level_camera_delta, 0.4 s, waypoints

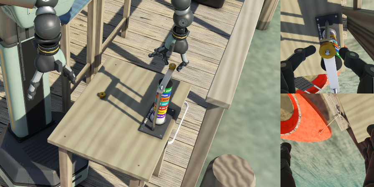R -185 901 929, 0 100 0, 72 0 69, 126, tips 0 -75 145, 23 74 147, 0 74 147, -23 74 147. L 256 1051 1267, 0 100 0, 82 0 -57, 40, tips 0 30 145, 23 -100 131, 0 -28 147, -23 -100 132. Base. Camera 1334, 8 70 71, 99 -11 0

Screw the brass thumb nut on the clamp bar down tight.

R500500500 L501501500499402500501t500500500i500497497m500499499r500496496 B500500500
